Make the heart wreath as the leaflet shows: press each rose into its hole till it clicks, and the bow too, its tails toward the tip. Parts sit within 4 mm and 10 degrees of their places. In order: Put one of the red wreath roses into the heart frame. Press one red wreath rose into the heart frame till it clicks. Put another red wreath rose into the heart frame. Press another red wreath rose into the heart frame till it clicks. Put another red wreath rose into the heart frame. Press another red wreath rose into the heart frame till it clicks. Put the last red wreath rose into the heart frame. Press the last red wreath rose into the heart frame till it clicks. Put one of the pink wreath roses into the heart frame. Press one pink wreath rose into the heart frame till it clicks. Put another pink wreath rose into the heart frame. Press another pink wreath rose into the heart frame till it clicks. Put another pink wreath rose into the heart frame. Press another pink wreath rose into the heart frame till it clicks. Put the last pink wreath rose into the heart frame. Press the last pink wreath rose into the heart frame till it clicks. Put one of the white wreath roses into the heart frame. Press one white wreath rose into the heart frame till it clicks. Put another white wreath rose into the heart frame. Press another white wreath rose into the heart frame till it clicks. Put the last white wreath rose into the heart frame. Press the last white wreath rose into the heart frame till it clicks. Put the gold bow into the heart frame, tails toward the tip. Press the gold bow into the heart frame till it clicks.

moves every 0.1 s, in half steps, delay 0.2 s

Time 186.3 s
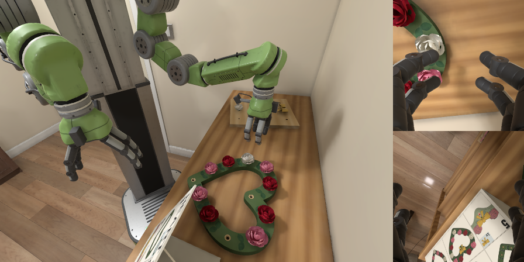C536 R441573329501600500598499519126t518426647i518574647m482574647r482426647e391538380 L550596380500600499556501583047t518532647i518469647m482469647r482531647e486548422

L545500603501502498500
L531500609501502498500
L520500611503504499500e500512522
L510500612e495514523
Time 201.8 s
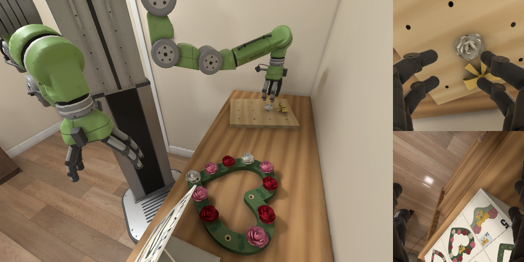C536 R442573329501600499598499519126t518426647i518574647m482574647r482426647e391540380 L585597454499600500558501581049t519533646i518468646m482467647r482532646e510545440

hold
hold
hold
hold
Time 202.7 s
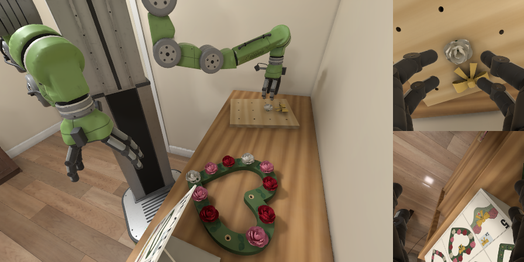C536 R442573329501600499598499519126t518426647i518574647m482574647r482426647e391540380 L586597458500600500555500583049t519533646i518468646m482467647r482532646e511545441

L497516501e500496500
L498534499
L499550497
L501558498
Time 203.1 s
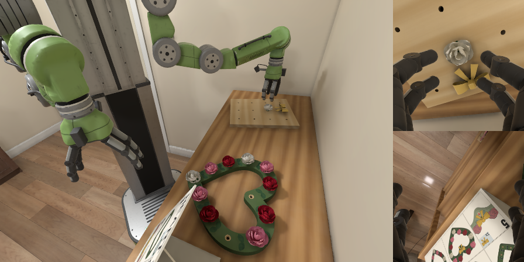C536 R442573329501600499598499519126t518426647i518574647m482574647r482426647e391540380 L585600458500600500555500583049t519533646i518468646m482467647r482532646e511545441

L500550500
L497534501
L496516499
L496504502
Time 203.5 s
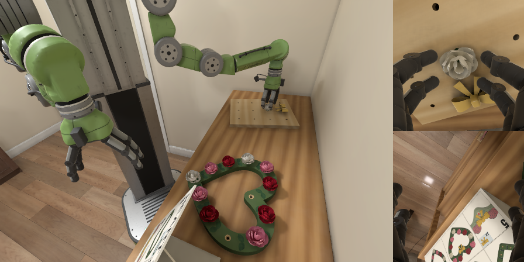C536 R442573329501600499598499519126t518426647i518574647m482574647r482426647e391540380 L586612457499600500555500583049t519533646i518468646m482467647r482532646e511549441

hold
L497498501
R499502502 Lt500498500i500502500m500503500r500498500
Lt500492500i500508500m500508500r500492500
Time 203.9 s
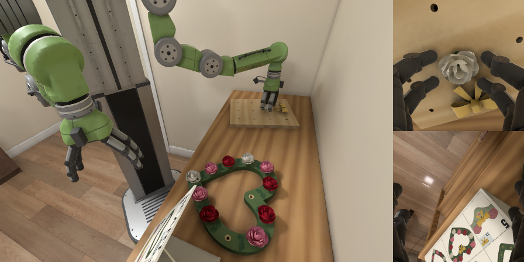C536 R442573329501600499598499519126t518426647i518574647m482574647r482426647e391540380 L586613457500600500555500583049t519533646i518468646m482467647r482532646e510549441

Lt500488500i500511500m500511500r500489500
R497498501 Lt500497500i500504500m500504500r500496500
Lt500496499i500509498m500508498r500492498
Lt500493497i500514496m500513496r500488496
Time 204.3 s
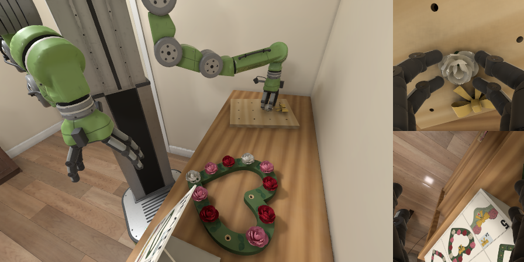C536 R442574329501600499598499519126t518426647i518574647m482574647r482426647e391540380 L586613457500600500555500583035t519525647i518474647m482475647r482526646e510549441

L497494501i500512496m500512496
L497476501t500496498i500506498m500505498r500493498
L498452499t499497499
L495426492m500504499
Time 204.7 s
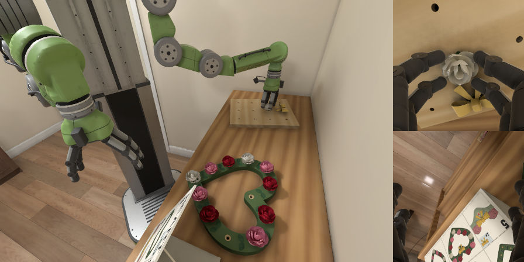C536 R442574329501600499598499519126t518426647i518574647m482574647r482426647e391540380 L586612457500600500555500583031t519524646i518477646m482478646r482524646e510549441

L489416481t500496500i500506499m500505499r500493499
L474444449t500495499i500507498m500506498r500492498
L460478419t500495499i500508498m500508498r500491498
L453496404t500495498i500509497m500508498
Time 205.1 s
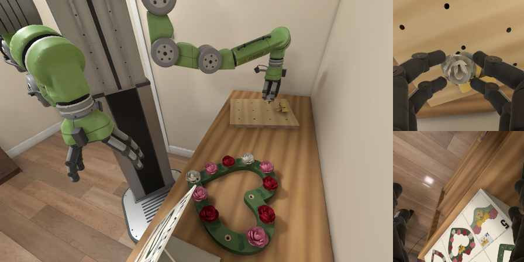C536 R442574329501600499598499519126t518426647i518574647m482574647r482426647e391540380 L583596452501600500555500583029t519523646i518478646m482478645r482523645e508544439

L452498402
L452498402
L452498402i500507499
L452500402
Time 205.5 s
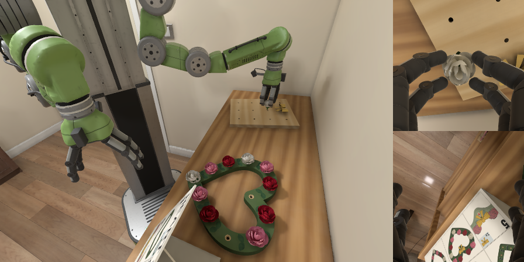C536 R442574329501600499598499519126t518426647i518574647m482574647r482426647e391540380 L575596433501600501555499583027t519522645i518479645m482479645r482522645e500545433

L452498402
L451498403i500506498
L451498403
L451500403
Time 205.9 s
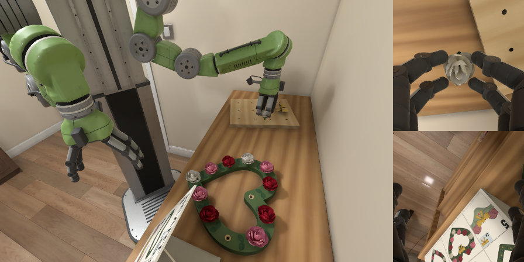C536 R442574329501600499598499519126t518426647i518574647m482574647r482426647e391540380 L564595409500600501555499583025t519521645i518480645m482480645r482521645e490544428

L451498403
L451498403i500504499
L451498403
L453500404
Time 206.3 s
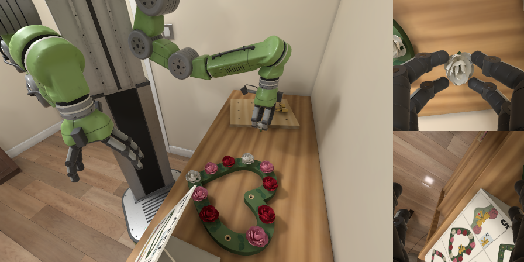C536 R442574329501600499598499519126t518426647i518574647m482574647r482426647e391540380 L554595388500600501555499583024t519521645i518481645m482481645r482520645e487542424

L451498403r500494498
L450496405
L450496405
L452498406i500505498e510496456
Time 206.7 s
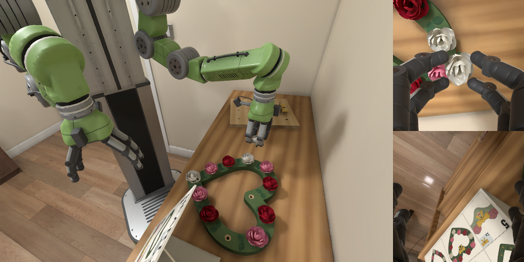C536 R442574329501600499598499519126t518426647i518574647m482574647r482426647e391540380 L545595369500600501555499583024t519521645i518481645m482481645r482520645e487541420

L453498404e510496452
L450498405e508492448
L450496405i500504499e506488444
L452496406e506486439
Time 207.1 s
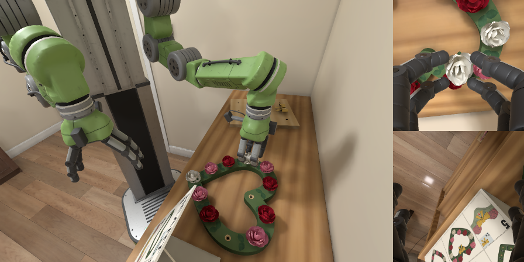C536 R442574329501600499598499519126t518426647i518574647m482574647r482426647e391540380 L534595345500600501555499583023t519521645i518482644m482481645r482520645e489539408

L452498406e504486436
L450498408e502484432
L450496408e500480431
L453496412497498501500m500504499e498478430
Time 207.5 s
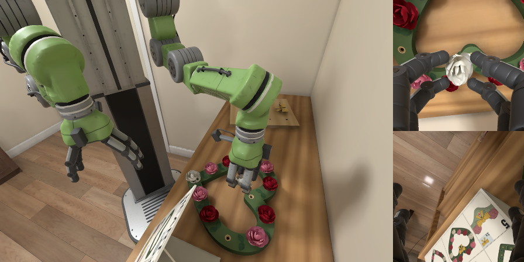C536 R442574329501600499598499519126t518426647i518574647m482574647r482426647e391540380 L525595327500600501555499583023t519521645i518482645m482481645r482519645e490537397

L457498419
L465498436
L475496455
L486498477t500498500
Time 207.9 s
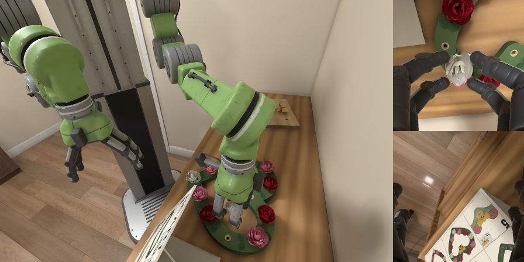C536 R442574329501600499598499519126t518426647i518574647m482574647r482426647e391540380 L515595308500600501554499584023t519520644i518482645m482481645r482519645e490532382

L496498495t500499500i500501500m500503499r500497499
Lt500501500i500499500m500501500r500499499
hold
hold
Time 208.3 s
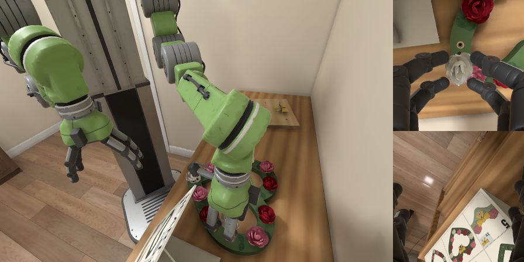C536 R442574329501600499598499519126t518426647i518574647m482574647r482426647e391540380 L512594303500600500554500584023t519521645i518481645m482481645r482519645e489529377

Lt500496500i500506499m500506499r500494500
L501500503
L502500504r500494499
hold
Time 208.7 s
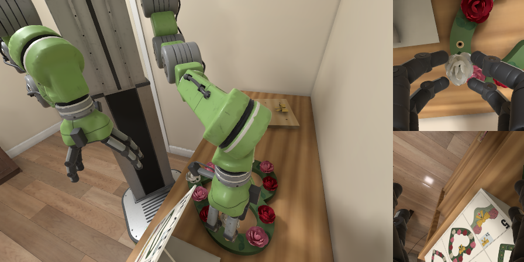C536 R442574329501600499598499519126t518426647i518574647m482574647r482426647e391540380 L513594303500600500554500584023t519521645i518481645m482481645r482520645e489529377

Lr500494498
L499498502
hold
L498508503e501492496
L497524505i500504499
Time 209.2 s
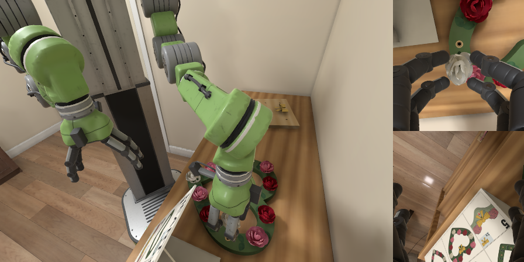C536 R442574329501600499598499519126t518426647i518574647m482574647r482426647e391540380 L513595303500600500554500584023t519520645i518482645m482481646r482519645e490530377

L496540507
R499500502 L496552507
L497552505
L498542503
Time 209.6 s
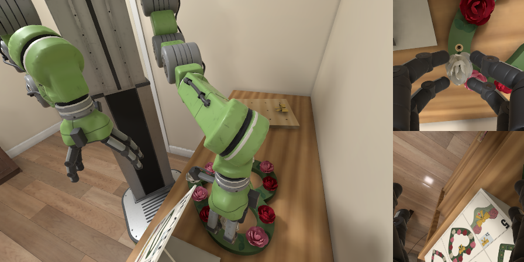C536 R442574329501600499598499519126t518426647i518574647m482574647r482426647e391540380 L512600304500600500554500584022t519520645i518482645m482482645r482519645e489530377

L499532502
L499526502
L499518504
hold
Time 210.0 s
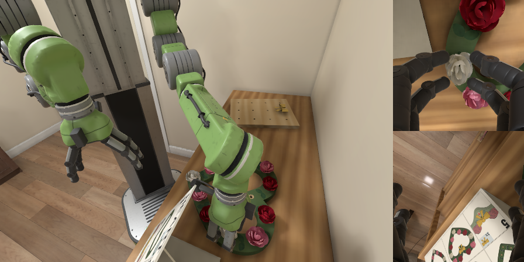C536 R442574329501600499598499519126t518426647i518574647m482574647r482426647e391540380 L512610304500600500554500584022t519520645i518482645m482482645r482519645e489534377

L499500502r500494498
hold
hold
R499500502 Lt500499499i500502499m500502499r500497499
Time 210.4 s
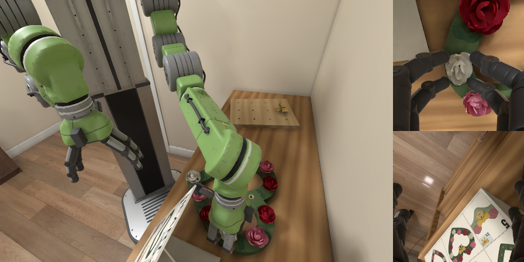C536 R442574329501600499598499519126t518426647i518574647m482574647r482426647e391540380 L512612304500600500554500584022t519520645i518482645m482482645r482519645e489535377

Lt500501500i500501500m500501500r500500501
Li500499500m500499500r500501500
Lt500502500i500498500m500498500r500502500
Lt500502500i500497500m500497500r500502500
Lt500503500i500497500m500497500r500503500
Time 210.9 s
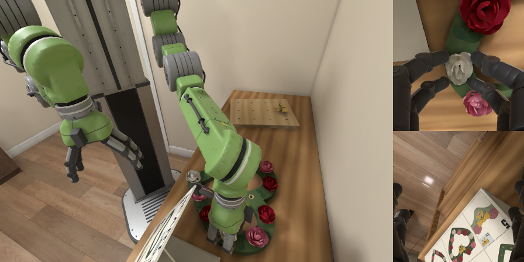C536 R442574329501600499598499519126t518426647i518574647m482574647r482426647e391540380 L512612304500600500554500584024t519521646i518481645m482481646r482520646e489535377

Lt500508501i500490501m500490501r500509501
Lt500508501m500490501r500509501
Li500492501r500507501
Lt500503500r500504500
Lm500498500
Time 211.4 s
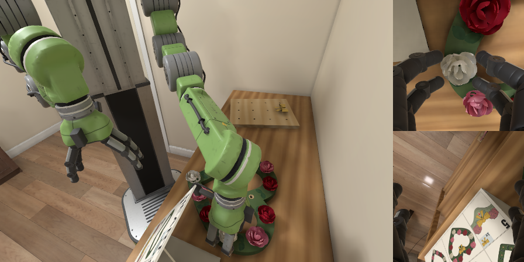C536 R442574329501600499598499519126t518426647i518574647m482574647r482426647e391540380 L512612304500600500554500584040t519529646i518472646m482472646r482528646e489535377

hold
L501492503i500499500
L501480503
L499474502
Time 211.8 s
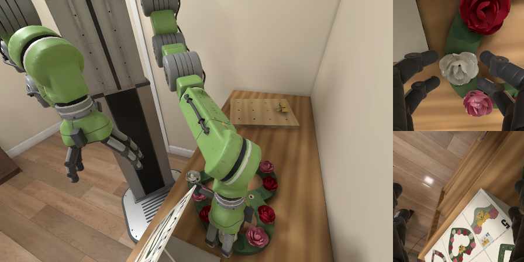C536 R442574329501600499598499519126t518426647i518574647m482574647r482426647e391540380 L512612304500600500554500584047t519532646i518469646m482468647r482532646e489535377

L499474502
L499480502
hold
hold
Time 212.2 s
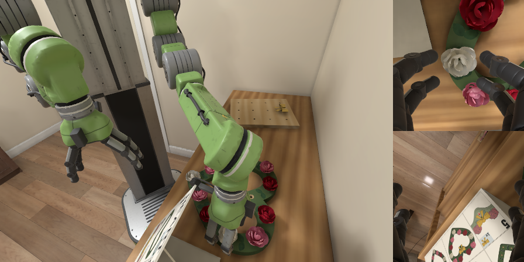C536 R442574329501600499598499519126t518426647i518574647m482574647r482426647e391540380 L512607304500600500554500584048t519532646i518468646m482468647r482532646e489534377

hold
Lt500495500i500505500m500506500r500495500
L499500502t500489500i500511500m500511500r500489500
Lt500489500i500512500m500512500r500488500
L499500502t500489500i500512500m500512500r500488500
L499502502t500498500i500503499m500503499r500497499
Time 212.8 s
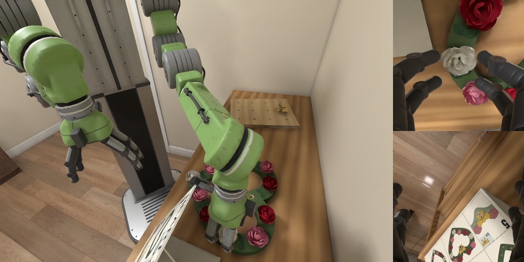C536 R442574329501600499598499519126t518426647i518574647m482574647r482426647e391540380 L512607304500600500554500584033t519524646i518475647m482475647r482525647e489533377

Lt500495498i500508497m500508497r500492497
L501500503t500497500i500504500m500504500r500496500
L501502503t500498500i500502500m500503500r500498500
L501508503t500496499i500505499m500506499r500495499
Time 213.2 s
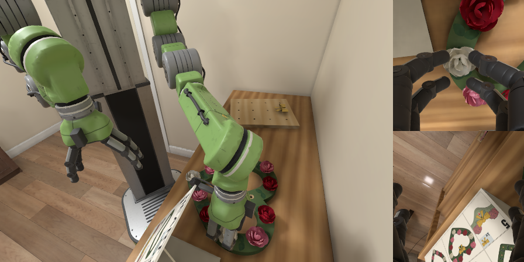C536 R442574329501600499598499519126t518426647i518574647m482574647r482426647e391540380 L512607304500600500554500584017t519517645i518484645m482484645r482516645e489533377

L499514502t500498501i500498501m500500501r500499501
L498524503t500499500i500503500m500502500r500497500
L498532506t499496498i500507498m500504498r500494498
L498532506t499495498
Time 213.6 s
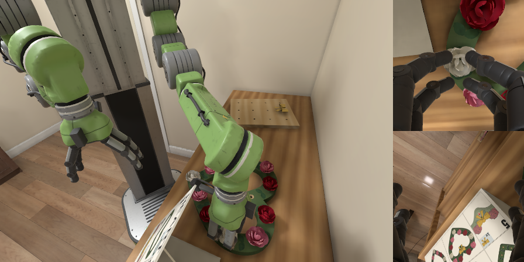C536 R442574329501600499598499519126t518426647i518574647m482574647r482426647e391540380 L512608304500600499554500584014t519515646i518485646m482488645r482514645e489534377

L498532506
hold
hold
L497508505t499496499i500508498m500499500r500496499
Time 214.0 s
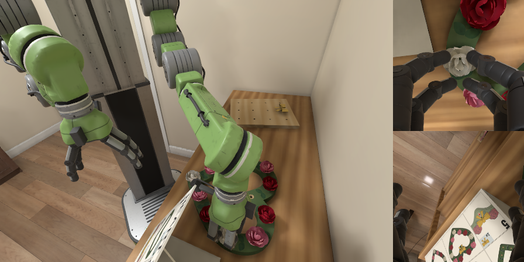C536 R441574329501600499598499519126t518426647i518574647m482574647r482426647e391540380 L512608304500600499554501584017t519516646i518483646m482492644r482513645e490534376

L499482509t499500500i500502500m500494502r500501501
L507446519500496500500t500506501i500496501m500488503r500508502
L517422535500488500500t500509502i500491502m500487503r500511502
L532442564500478500500t500507501i500492501
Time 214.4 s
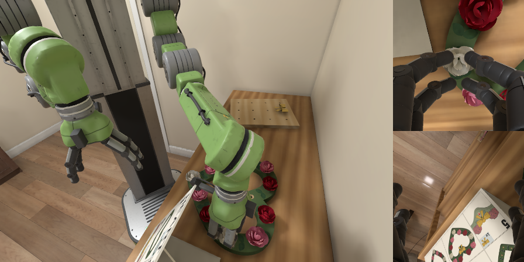C536 R442574328501600500598499518126t518426647i518574647m482574647r482426647e391540380 L513604305500600500553500585015t518516646i518485646m482486645r482514646e489532379

L548476587500470500500t500503500
L557496595502466501500
L560500594502464501500
L560502594503464499500
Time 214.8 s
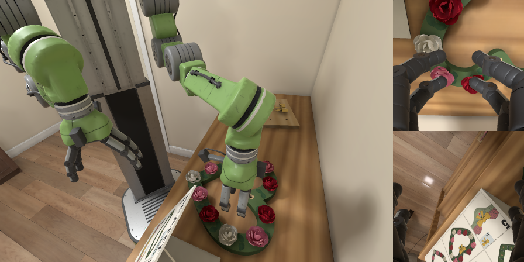C536 R441574329501600499598499519126t518426647i518574647m482574647r482426647e390540380 L521596319500600499538501592029t518523647i518478647m482478647r482522647e490532388

L557502595503464499500
L557500595501464498500e503516554
L557498595501464498500e502526549
L556500597502464501500e502530544
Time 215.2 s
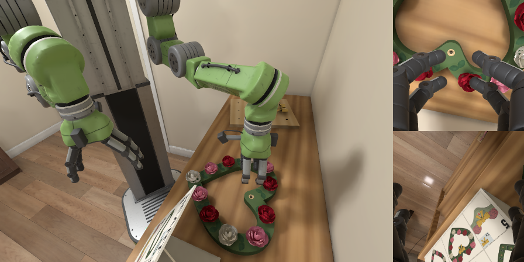C536 R442574329501600499598499519126t518426647i518574647m482574647r482426647e391540380 L534597339499600499512501599030t518523647i518477647m482478647r482523647e491534402

L557500595502464501500e503518540
L557502592503466499500e503516535
L557500592501466498500e504516531
L556500594501464498500e507512529
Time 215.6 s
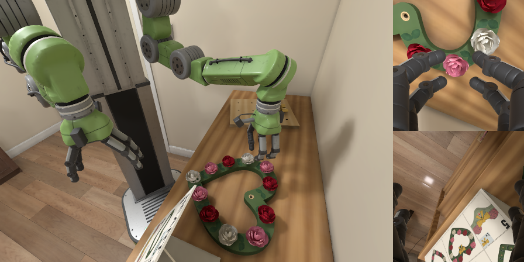C536 R442574329501600499598499519126t518426647i518574647m482574647r482426647e391540380 L548597362499600499482500598030t518523647i518477647m482478647r482523647e491540415

L556498594503464499500
L556500594503466499500
L557500592501466498500
L557500592501464498500
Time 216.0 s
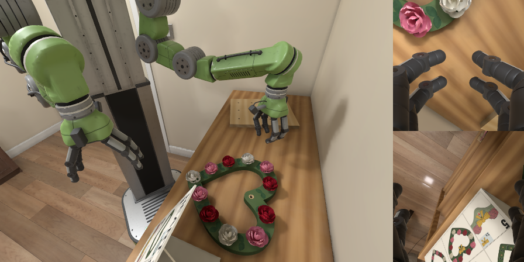C536 R442574329501600499598499519126t518426647i518574647m482574647r482426647e391540380 L560597383499600500456500590030t518523647i518477647m482478647r482523647e493541421

L557498592501464498500
L556498594501466498500
L556500594501466498500
L557500592501464498500
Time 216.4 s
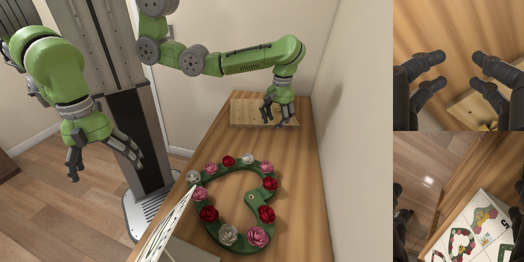C536 R442574329501600499598499519126t518426647i518574647m482574647r482426647e391540380 L573597404500600499434500575030t518523647i518477647m482478647r482523647e499540425

L557498592501464498500
L557498592501466498500
L554498593501466498500
L555498591501466498500
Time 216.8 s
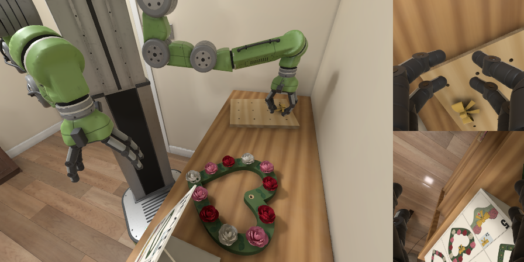C536 R442574329501600499598499519126t518426647i518574647m482574647r482426647e391540380 L584597422500600499418500557030t518523647i518477647m482478647r482523647e506539429

L555498591501466498500
L555498588501466498500
L551498583501468498500
L539498564501476498500
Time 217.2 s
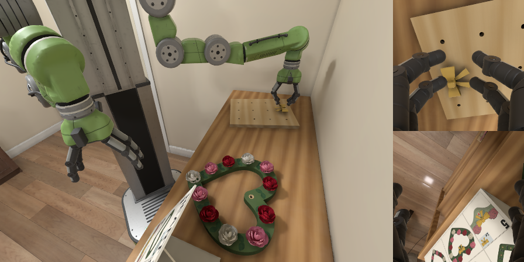C536 R442574329501600499598499519126t518426647i518574647m482574647r482426647e391540380 L596597442499600499406500534030t518523647i518477647m482478647r482523647e518536435

L526498544501482498500
L514496523
hold
L498496499501500498500
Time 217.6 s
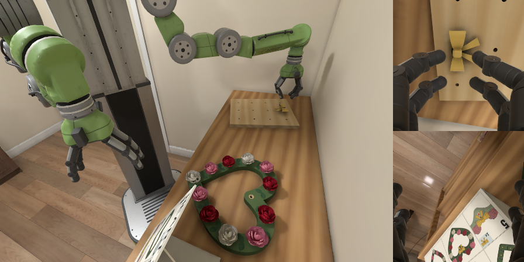C536 R442574329501600499598499519126t518426647i518574647m482574647r482426647e391540380 L604598455499600499402500518030t518523647i518477647m482478647r482523647e527531442

hold
L497502501e501490498
L497518501
L497534498
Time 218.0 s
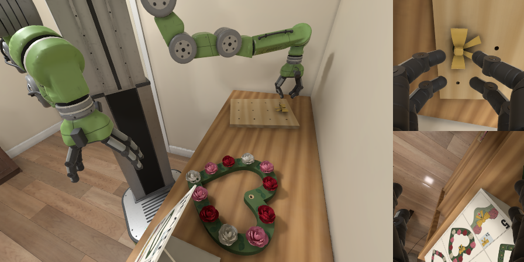C536 R442574329501600499598499518126t518426647i518574647m482574647r482426647e391540380 L604597455500600500402500518030t518523647i518477647m482478647r482523647e528531442

L496552495
L498558496
L498550499
L497536501
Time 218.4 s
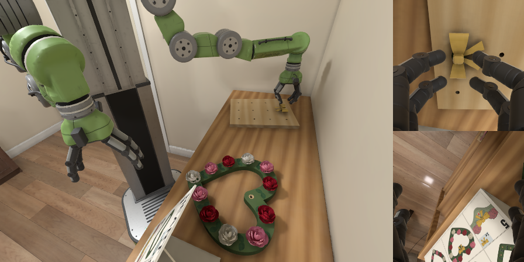C536 R442574329501600499598499519126t518426647i518574647m482574647r482426647e391540380 L604608454500600500402500518030t518523647i518477647m482478647r482523647e529534442

L497518501
hold
L497496501
hold
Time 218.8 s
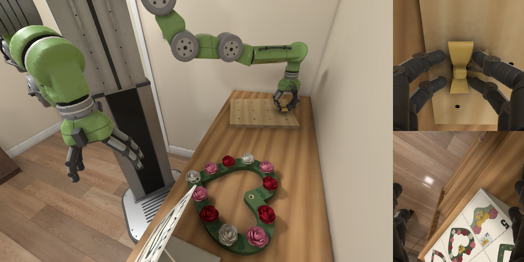C536 R442574329501600499598499519126t518426647i518574647m482574647r482426647e391540380 L604614454500600500402500518030t518523647i518477647m482478647r482523647e529535442

hold
hold
L497496501
L496496499
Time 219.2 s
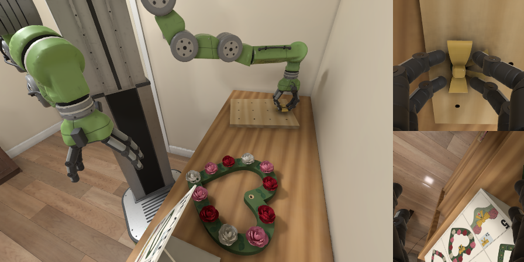C536 R442574329501600499598499519126t518426647i518574647m482574647r482426647e391540380 L604613454500600500402500518030t518523647i518477647m482478647r482523647e529536442

hold
hold
hold
Lt500496500i500504500m500505500r500495500
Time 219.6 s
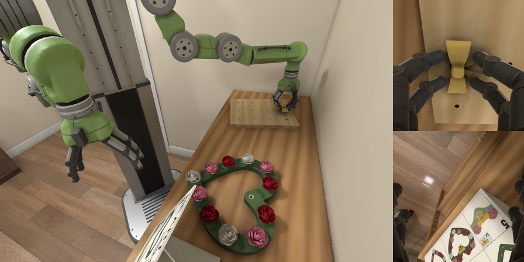C536 R442574329501600499598499519126t518426647i518574647m482574647r482426647e391540380 L604613454500600500402500518030t518523647i518477647m482478647r482523647e529536442

Lt500495500i500505500
Lt500495500i500505500m500506500r500495500
Lt500495500i500505500m500505500r500495500
Lt500498500i500502500m500501500r500498500
Lt500497499i500506498m500505498r500495498
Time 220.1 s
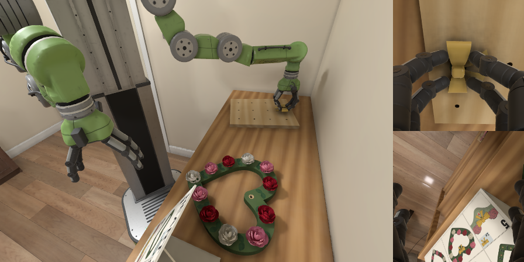C536 R442574329501600499598499519126t518426647i518574647m482574647r482426647e391540380 L604613454500600500402500518021t518518647i518481647m482482647r482518647e529536442

Lt500495497i500509496m500509496r500492496
Lr500493497
L497488501t500495498m500507498
L497466501i500506498
